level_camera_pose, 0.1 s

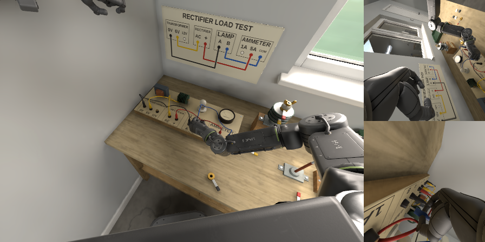R 74 591 430, 10 30 95, -99 2 10, 2, tips 15 28 91, 15 47 93, 6 38 52, -9 36 47, -19 35 42. L -177 152 456, 13 79 60, -99 10 7, 13, tips 14 -21 90, 14 -58 91, 5 -36 62, -8 -34 56, -18 -33 50. Base. Camera 672, 0 81 59, 100 0 0
R518648358510530595401502510002t500500500i500500500m500500500r500500500l500500500 L456538364513579560401510507013t500500500i500500500m500500500r500500500l500500500 B500500500

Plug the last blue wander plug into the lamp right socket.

R518649358510529595401502510001t503522486i505478483 L456538364513579560401510507014i500499500
